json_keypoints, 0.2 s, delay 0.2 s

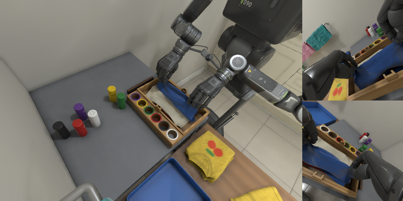R 394 -56 97, 5 2 -100, 98 17 6, 0, tips 14 48 121, 17 58 125, 4 55 125, -13 51 122, -28 53 109. L 365 107 97, 39 3 -92, -91 -15 -39, 0, tips 17 -51 120, 26 -57 126, 3 -54 124, -13 -50 122, -27 -53 110. Base. Camera 764 342 608, -37 -50 -78, -86 51 8
{"right": {"points": [387.9, -59.1, 216.9, 384.5, -58.0, 96.5, 404.2, -54.6, 97.7], "thumb": [13.8, 47.5, 121.0], "index": [17.2, 58.2, 125.3], "middle": [4.1, 54.7, 124.7], "ring": [-12.9, 51.0, 121.7], "little": [-27.8, 52.7, 109.2]}, "left": {"points": [318.6, 103.1, 207.5, 356.3, 105.5, 93.2, 374.5, 108.5, 101.0], "thumb": [16.5, -50.8, 120.1], "index": [26.2, -57.3, 126.1], "middle": [3.1, -54.0, 124.2], "ring": [-12.9, -50.1, 121.6], "little": [-27.0, -52.5, 109.6]}, "base": [0.0, 0.0, 0.000]}

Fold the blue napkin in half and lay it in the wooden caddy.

{"right": {"points": [400.0, -57.1, 202.1, 400.9, -55.0, 81.7, 420.5, -51.6, 83.5], "thumb": [19.0, 68.9, 109.6], "index": [19.4, 38.8, 117.2], "middle": [4.3, 47.3, 121.4], "ring": [-12.9, 50.9, 121.7], "little": [-27.7, 52.7, 109.2]}, "left": {"points": [330.6, 105.9, 190.2, 373.1, 108.5, 77.5, 390.9, 111.5, 86.1], "thumb": [19.0, -70.9, 108.5], "index": [20.0, -38.6, 117.9], "middle": [4.4, -47.3, 120.7], "ring": [-12.9, -50.0, 121.6], "little": [-27.1, -52.5, 109.6]}, "base": [-0.2, 0.1, 0.000]}
